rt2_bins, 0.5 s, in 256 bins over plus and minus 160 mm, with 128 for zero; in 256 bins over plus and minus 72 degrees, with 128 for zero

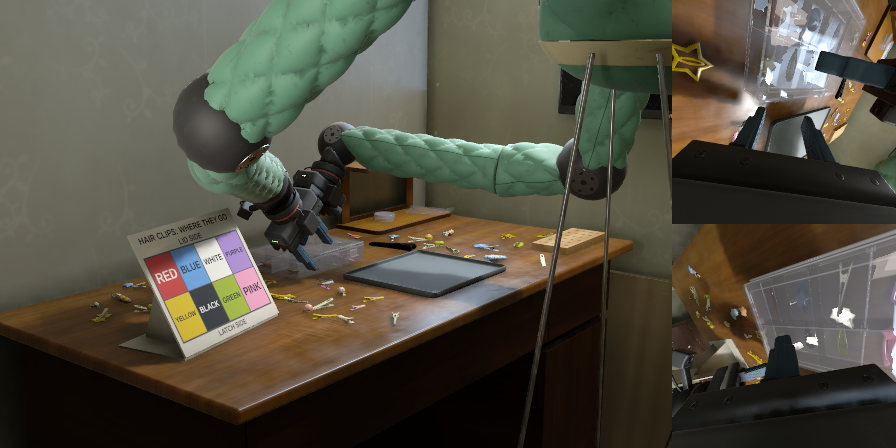R 741 -361 60, 13 56 -82, -18 -80 -57, 0. L 675 -306 53, -15 -67 -73, -16 -71 68, 50. Base. Camera -112 1153 450, 45 -87 -20, -89 -46 0

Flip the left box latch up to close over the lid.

0 127 130 119 128 128 128 255 128 115 118 128 128 128 139 128 128 128
